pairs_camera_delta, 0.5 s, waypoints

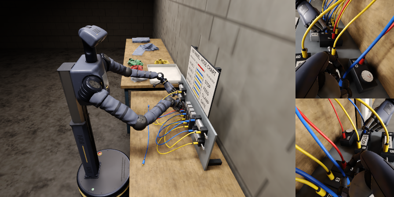R 267 104 1384, 69 63 36, -4 -46 89, 4, tips 18 33 106, 18 61 108, 6 43 74, -10 40 65, -22 40 58. L 248 -31 1608, 68 57 46, -12 -54 83, 4, tips 18 -33 106, 18 -61 108, 6 -44 73, -10 -40 66, -21 -38 58. Base. Camera 989, 1 -84 -54

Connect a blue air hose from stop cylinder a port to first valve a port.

R: position x=-2 y=+0 z=-1 grip=-4 thumb thumb_x=-1 thumb_y=+4 thumb_z=+0 index index_x=+1 index_y=-6 index_z=-1 middle middle_x=+0 middle_y=+0 middle_z=+0 ring ring_x=+0 ring_y=+0 ring_z=+1 little little_x=+1 little_y=-1 little_z=+2 | L: position x=+3 y=+0 z=+0 grip=-4 thumb thumb_x=+0 thumb_y=-4 thumb_z=+0 index index_x=+1 index_y=+6 index_z=+0 middle middle_x=+0 middle_y=+0 middle_z=+1 ring ring_x=+0 ring_y=+0 ring_z=+0 little little_x=+0 little_y=-1 little_z=+1 | base forward=+0 left=+0 turn_left=+0.0
